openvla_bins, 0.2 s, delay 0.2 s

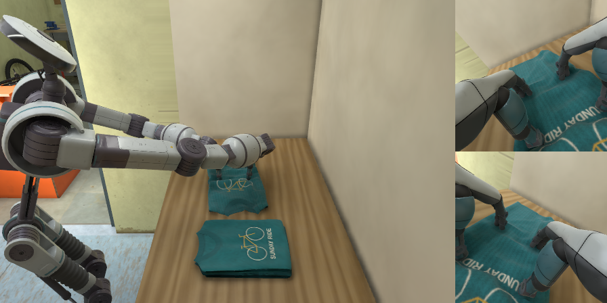R 98 99 1821, -16 86 48, -15 -50 85, 95, tips 20 -1 153, 30 110 155, 6 118 154. L -42 104 1813, 19 84 50, 5 51 -86, 100, tips 20 4 152, 30 -112 155, 5 -120 154. Base. Camera 994, -1 -88 -48

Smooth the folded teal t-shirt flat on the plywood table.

128 125 127 128 128 128 197 128 131 129 128 126 128 128 126 129 128 125 126 128 128 128 202 128 126 128 128 130 128 128 130 128 128 128 128
